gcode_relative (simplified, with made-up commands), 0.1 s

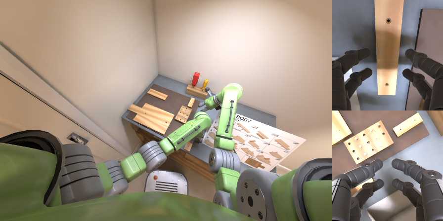R 557 -201 198, 31 24 -92, 63 -78 0, 13, tips 18 -14 146, 18 14 146, -18 15 147, -18 -15 147. L 396 -155 42, 0 0 -100, 40 92 0, 52, tips 19 34 147, 18 -34 147, -18 -34 146, -18 34 147. Base. Camera 103 5 808, 55 5 -83, 10 -100 0

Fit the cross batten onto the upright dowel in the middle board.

T1 G91 G1 X0.0 Y0.0 Z0.0 A0.0 B0.0 C0.0 S12.7
T2 G91 G1 X-0.2 Y-0.4 Z-5.7 A0.1 B0.1 C0.0 S52.4
